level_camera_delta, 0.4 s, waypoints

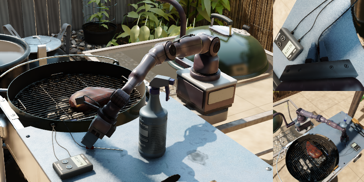R -138 787 1210, -57 81 -13, 6 19 98, 10. Camera 1641, 1 44 90, 100 -2 0

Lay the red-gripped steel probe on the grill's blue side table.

R500501500500500500514
